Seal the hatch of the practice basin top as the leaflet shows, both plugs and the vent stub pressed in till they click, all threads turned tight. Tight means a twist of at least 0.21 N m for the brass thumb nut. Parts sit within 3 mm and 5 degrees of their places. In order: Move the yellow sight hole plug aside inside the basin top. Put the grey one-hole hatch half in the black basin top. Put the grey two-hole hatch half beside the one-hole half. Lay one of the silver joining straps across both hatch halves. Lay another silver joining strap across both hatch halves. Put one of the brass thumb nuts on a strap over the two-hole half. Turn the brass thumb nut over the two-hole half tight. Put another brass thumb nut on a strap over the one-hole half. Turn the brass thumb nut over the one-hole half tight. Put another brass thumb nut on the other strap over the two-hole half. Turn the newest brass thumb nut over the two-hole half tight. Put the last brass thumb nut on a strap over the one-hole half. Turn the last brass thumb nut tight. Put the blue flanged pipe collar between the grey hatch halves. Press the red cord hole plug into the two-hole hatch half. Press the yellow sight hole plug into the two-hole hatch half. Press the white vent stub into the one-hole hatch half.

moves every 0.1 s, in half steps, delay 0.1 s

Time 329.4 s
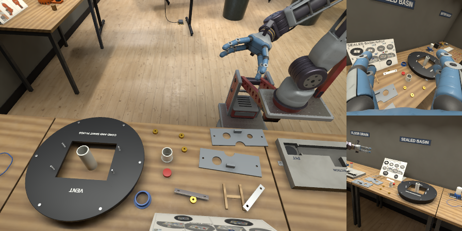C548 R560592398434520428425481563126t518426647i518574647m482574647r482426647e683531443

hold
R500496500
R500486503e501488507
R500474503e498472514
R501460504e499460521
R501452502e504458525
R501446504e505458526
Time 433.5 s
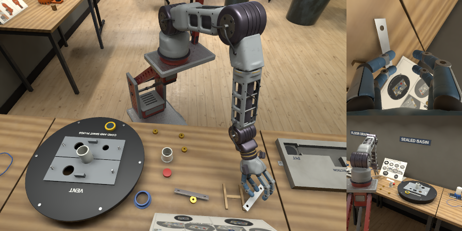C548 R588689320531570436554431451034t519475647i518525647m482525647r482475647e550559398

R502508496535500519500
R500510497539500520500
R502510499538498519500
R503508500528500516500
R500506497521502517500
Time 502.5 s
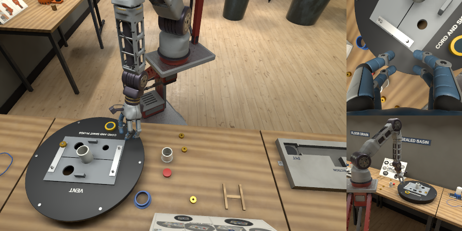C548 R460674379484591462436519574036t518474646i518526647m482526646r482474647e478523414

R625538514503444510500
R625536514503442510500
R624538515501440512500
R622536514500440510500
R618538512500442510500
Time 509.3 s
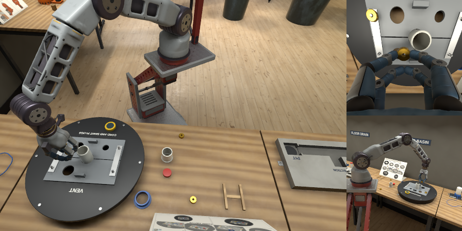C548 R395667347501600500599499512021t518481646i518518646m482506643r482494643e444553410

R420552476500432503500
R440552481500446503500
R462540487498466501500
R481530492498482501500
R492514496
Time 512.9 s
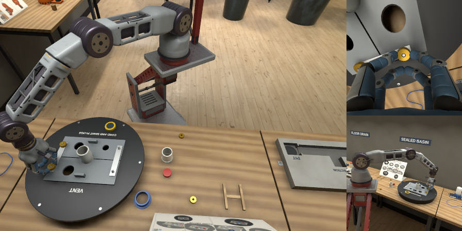C548 R375684349499600500442500418021t518481646i518518647m482506643r482494643e433578410

R514498512499624498500
R517500509499626498500
R519498505500626500500
R518498501500624500500
R518500496500624500500
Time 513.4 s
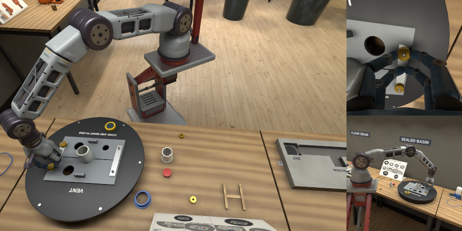C548 R379684351500600500401500514021t518481646i518518647m482506643r482494643e435572410

R518498494500624500500
R515498490500626500500
R513498487498626501500
R509498483498624501500
R506498482500624500500
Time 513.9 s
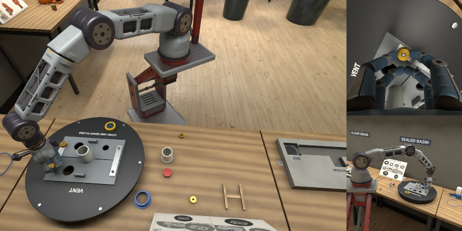C548 R383684348500600500467500595021t518481646i518518647m482506643r482494643e437572409

R501498482499626498500
R499498483500618500500t500509497i500488496m500498499r500503499
R499498488500576500500t500503499i500496499m500499500r500501500
R499498496500532500500t500500499i500501500m500501500r500499500
Rt500499500
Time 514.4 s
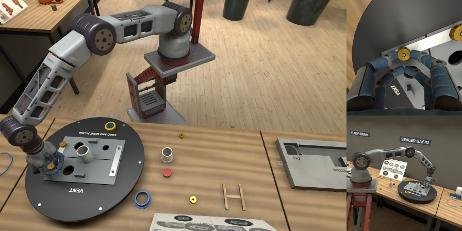C548 R383684345501600500543499590023t518480646i518519647m482507643r482493643e437576408

Ri500501500m500501500r500499500
Rt500499500m500501500r500499500
Rt500498500i500503500m500503500r500497500
Rt500495500i500504500m500509502r500491502
Rm500512503r500487503
Rt500498500m500512503r500488503
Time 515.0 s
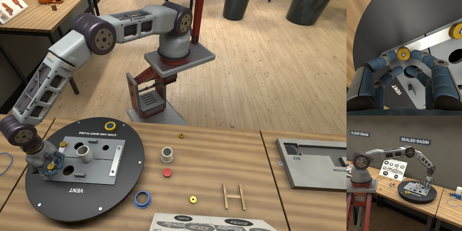C548 R383684345501600500544499590033t518475647i518523647m482515644r482485645e437575408

R501500502500492500500t500501500i500501499r500492502
R501500507500450500500t500502500m500505501r500495501
R501498514500404500500
R499498518500380500500
R496498518500376500500m500501500
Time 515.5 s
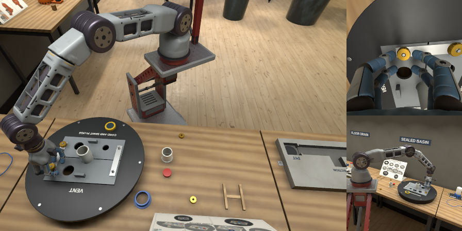C548 R383684347500600500490500600032t518476646i518524646m482523646r482477647e437573409

R491500517500374500500
R490498516500374500500
R486498511500374500500
R483500508500374500500
R481502505500374500500
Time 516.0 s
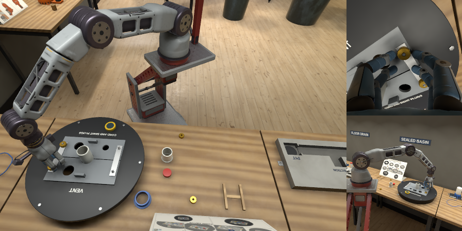C548 R380683351500600500407500536032t518476646i518524646m482523646r482476647e435571410

R481500502500374500500
R482500496500376500500
R482500494500376500500
R486500488500374500500
R486500485500374500500
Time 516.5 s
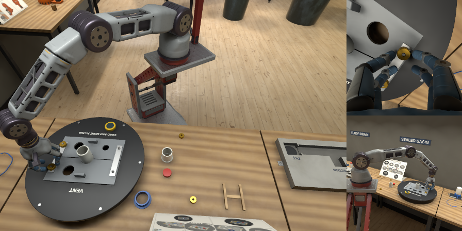C548 R376683350500600500426500433032t518476646i518524646m482524646r482476647e433576411

R492500483500374500500
R494502482500374500500
R500498480500374500500
R502502480500374500500
R506500482498374501500
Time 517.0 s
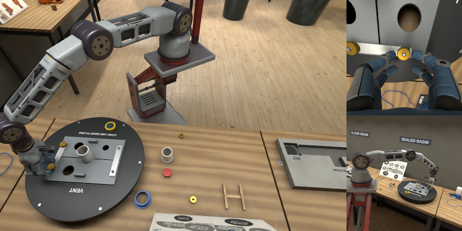C548 R375683345500600500528500404032t518476646i518524646m482524646r482476647e433583409

R509502485500374500500
R514500489501374502500
R517500489501376502500
R518498494500376500500
R519504498500374500500
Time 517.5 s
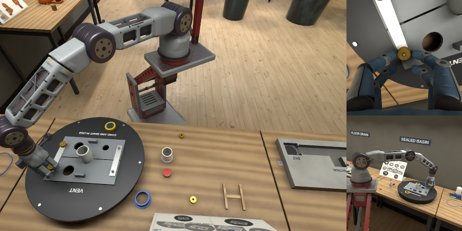C548 R378683342500600500598500481032t518476646i518524646m482524646r482476647e435583408

R520504502500374500500
R518502504500382500500t500501500i500499500m500499500r500502500
R511500504500424500500t500505500i500496500m500496500r500505500
R502500503500468500500
Rt500505500i500496500m500496500r500505500
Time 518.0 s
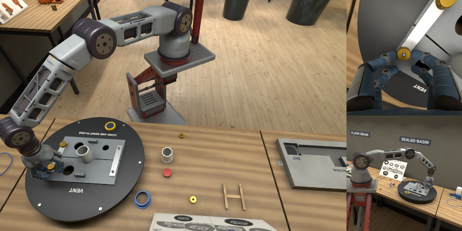C548 R381684343500600500582500557026t518479647i518521646m482521646r482480647e437579407

R500500500t501500500i500496500m500496500
Rt500502499i500497499m500498499r500503499
Rt500506497i500491497m500492497r500508497
Rt500512496i500486495m500487495r500514495
Rt500512496i500484494m500487495r500514494
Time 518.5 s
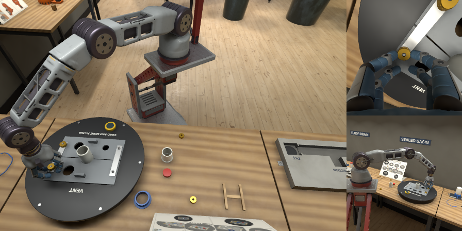C548 R381684343500600500582500557022t518481646i518519646m482513644r482489644e437579407

Rt500512496r500510496
Rt500512496i500484494
Rm500496499r500504499
hold
R498500501500508500500
R493500498500550500500
R486500495500596500500
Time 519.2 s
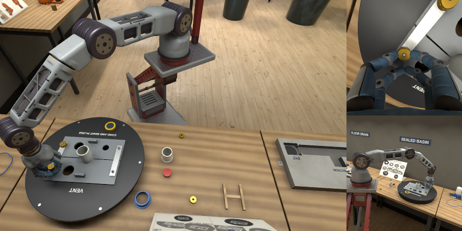C548 R381684343500600500585500552022t518482646i518519646m482507642r482494642e436580407

R482500496500620500500
R480500500500624500500
R481500505500626500500
R483500508500626500500
R486500511500626500500
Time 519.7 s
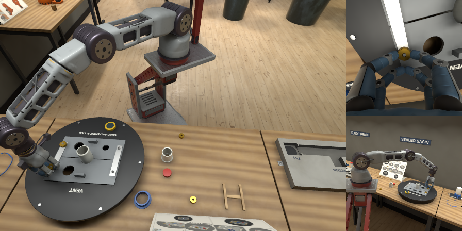C548 R376684343500600500588500452021t518482646i518519646m482507642r482494642e434584408

R488500514500626500500
R492500516499626498500
R496500518499626498500
R499500518500626500500
R504500518500626500500
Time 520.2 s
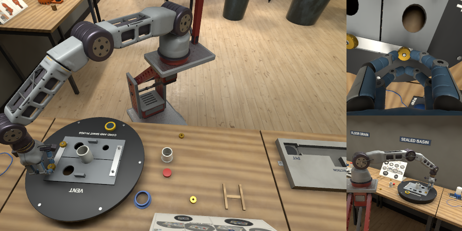C548 R374684347500600500496500400021t518482646i518519646m482507642r482494642e433581410

R508500517500626500500
R512500516498626501500
R516500510500626500500
R517500509500626500500
R518500504500626500500
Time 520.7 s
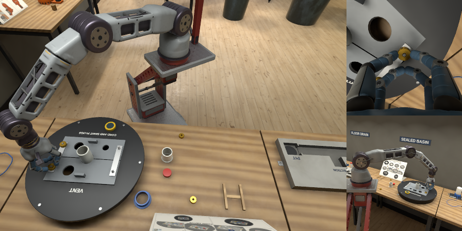C548 R377684351500600500409500459021t518482646i518519646m482507642r482494642e434574411

R518500501500626500500
R518500496500626500500
R517500492500626500500
R516500488498626501500
R512500486498626501500
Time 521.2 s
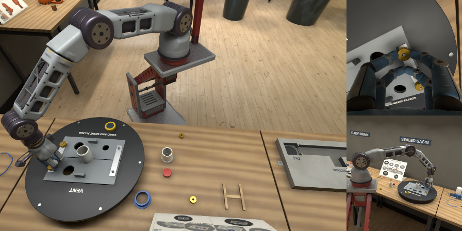C548 R382684350500600501422500563021t518482646i518519646m482507642r482494642e436571410

R509500483500626500500
R505500481500626500500
R501500482500626500500
R498500484500618500500t500509497i501487496m500497499r500503499
R497500490500578500500t500503499i500496499m500499500r500501500
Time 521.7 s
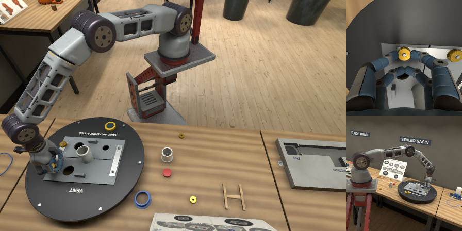C548 R383684346500600500521500598021t518482646i518519646m482507642r482494642e437575408

Rt500500499i500501500m500501500r500499500
R500500500500506500500t500499500
Ri500501500m500501500r500499500
Rt500499500i500501500m500501500r500499500
Rt500498500i500503500m500503500r500497500
Rt500495500i500505500m500509502r500491502
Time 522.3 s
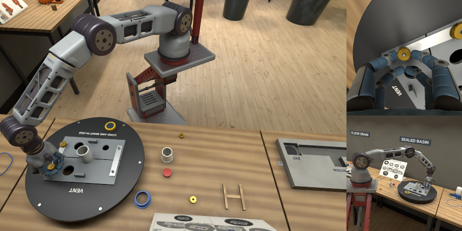C548 R383684345500600500544500590027t518479647i518522646m482509643r482492643e437576407

Ri500504500m500511503r500487503
Rt500498500i500502500m500511503r500487503
R500500500500492500500t500501500i500499500m500508502r500491502
R501498507500450500500r500495501
R502498516500406500500r500497501
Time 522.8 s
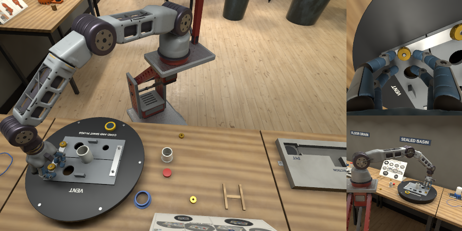C548 R383684345500600500532500595032t518476647i518524646m482522646r482478646e437575408

R500496520500380500500
R496498518500376500500
R494498518500374500500m500501500
R490500516500374500500
R486498511500374500500
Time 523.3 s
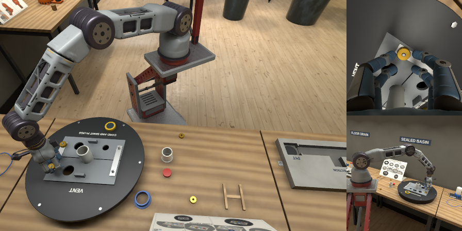C548 R382684350500600500431500573031t518476647i518524646m482524646r482476647e436571410

R485502510500374500500
R482500506500374500500
R481500502501374502500
R481500495501374502500
R482500494500374500500
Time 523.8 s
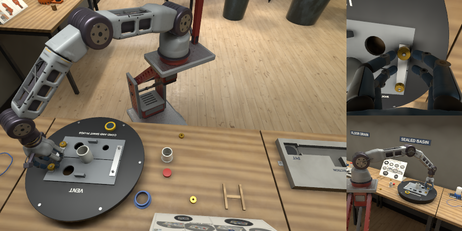C548 R377684351499600500404499471031t518476647i518524646m482524646r482476647e434573411

R484500490502376499500
R487500487500376500500
R491502482500374500500
R494500482500374500500
R498500481501374502500
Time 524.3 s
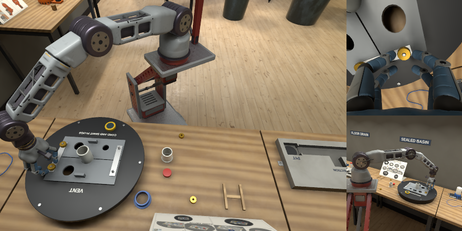C548 R374684347500600500483500401031t518476647i518524646m482524646r482476647e433580410

R504500482500374500500
R506500482500374500500
R509500483500374500500
R513500487500374500500
R515502490500374500500
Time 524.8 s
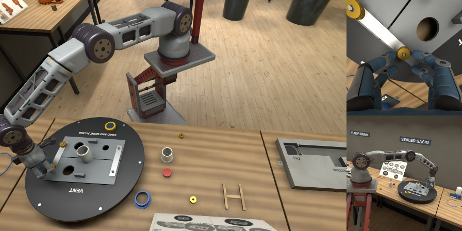C548 R376684343501600500581499441031t518476647i518524646m482524646r482476647e434584408

R518500494500374500500
R520502497501374502500
R520502502501376502500
R516504505500384500500t500502500i500499500m500499500r500502500
R509502505500424500500t500505500i500496500m500496500r500505500
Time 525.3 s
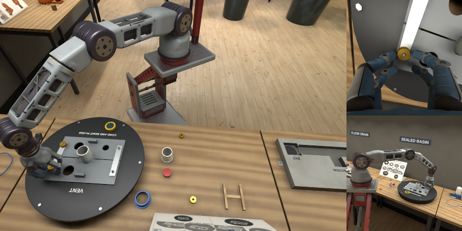C548 R381684343500600500590500544031t518477647i518524646m482524646r482477647e436580407

R504500502500468500500
Rt500505500i500496500m500496500r500505500
Rt501500500i500496500m500496500
Rt500503499i500497499m500498500r500503499
Rt500507497i500491497m500493498r500509497
Rt500512495i500485494m500487495r500514494
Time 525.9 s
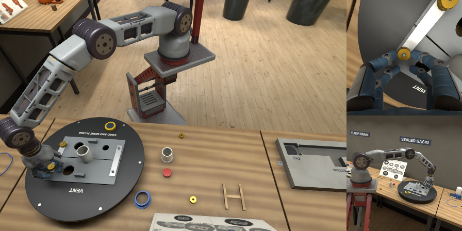C548 R381684343500600500583500556024t518480647i518520646m482517646r482484646e437579407

Rt500513495i500484494m500487494r500514494
R500500500t500513496i500483494m500490496r500510496
Rr500505499
Rm500496499
hold
R500500500500508500500t500511496i500484495m500497499r500503499
R493500498500548500500i500486495m500498499r500501499
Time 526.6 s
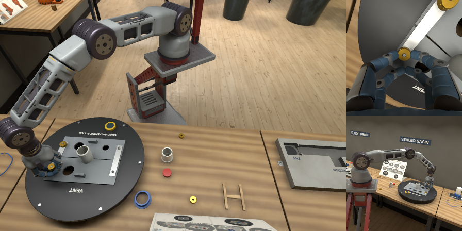C548 R381684343500600500583500556022t519482647i518519646m482508642r482495642e437579407

R486500495500594500500t500510496
R482500496500620500500i500488496m500499500r500500499
R480500500500626500500t500509497m500500501
R481500505499626498500t500510497m500499500r500501500
R483500508499626498500t500510496i501486495m500498499
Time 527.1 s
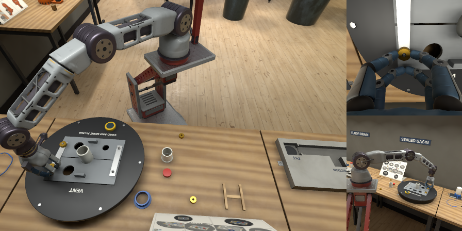C548 R377684342500600500596500472022t518482647i518520646m482509643r482494642e435584408

R486500511500626500500
R488500514500626500500i501487495m500499499
R492500516500626500500
R496500518500626500500
R499500518500626500500t500511496i501485495m500497499r500503499
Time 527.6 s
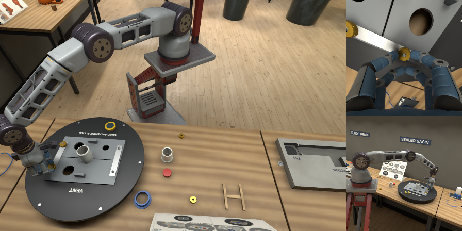C548 R374684346500600500518500402022t518481646i518519646m482509643r482494643e433582410

R502500519500626500500t500512496i501485495m500496498r500504498
R508500517500626500500i501484494m500495498
R512500516498624501500m500496498
R514500512498626501500i501485495m500497499
R517500509500626500500
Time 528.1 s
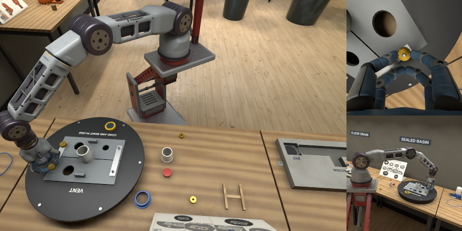C548 R376684350499600500420499439022t518482647i518519646m482508642r482495642e434575411

R518500504500626500500t500511496i501486495m500498499r500502499
R518500501500626500500i501486495r500501499
R518500496499626498500t500510496m500499499
R518500494499626498500i501487496m500499500r500501500
R514500489500626500500
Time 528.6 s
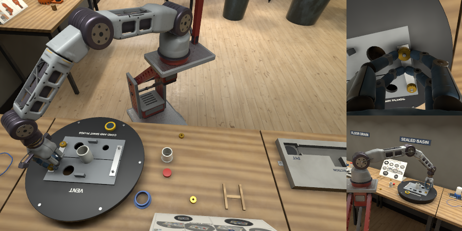C548 R381685350500600500410500544022t518482647i518519646m482508642r482494642e435572410

R512500486500626500500t501511496i500485495m500497499r500503499
R508500484500626500500
R506498482500626500500
R501500482500626500500
R496500482500618500500t500508497i500489496m500499499r500501499
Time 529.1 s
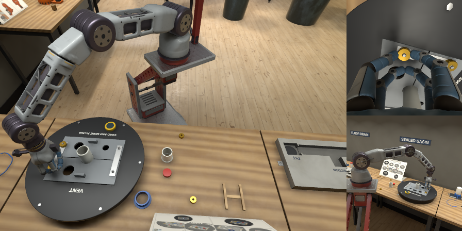C548 R383684346500600500500500600022t518482647i518519646m482508643r482495642e437574408

R497500490500576500500t500503499i500496499m500499500r500501500
R499498496500532500500t500499500i500501500m500501500r500499500
hold
R500500500i500501500m500501500r500499500
Rt500499500i500501500m500501500r500499500
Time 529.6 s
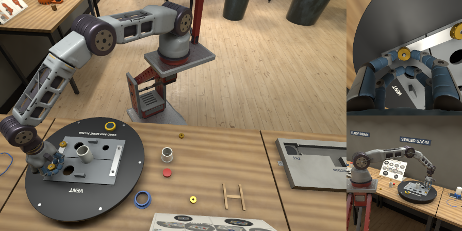C548 R383684345501600500544500590026t518479647i518521647m482509643r482493643e437576408

Rt500497500i500503500m500503500r500497500
Rt500495500i500505500m500509502r500490502
Ri500504500m500511503r500486503
Rt500499500i500501500m500510503r500487503
R501500502500492500500i500499500m500507502r500491502
R502498509500452500500
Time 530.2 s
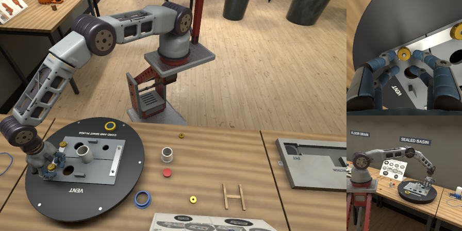C548 R383684345501600500542500591033t518476647i518525647m482521646r482479646e437576408

R503498513500406500500m500503501r500497501
R501498517500382500500
R496498518500378500500
R492498519500376500500
R490500516500376500500
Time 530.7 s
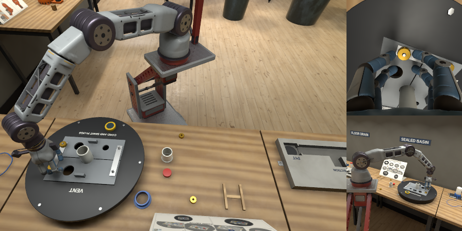C548 R382684349500600500450500587032t518476647i518524647m482524647r482476647e436572409

R487500513500376500500
R485500510500376500500
R482498506500376500500
R481500502500376500500
R480500498500378500500
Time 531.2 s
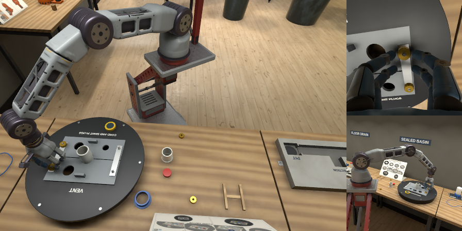C548 R378684351500600500400500496032t518476647i518524647m482524647r482476647e434573411

R482502494500378500500
R484500490500376500500
R487500487500376500500
R490500485501376502500
R494502482501376502500
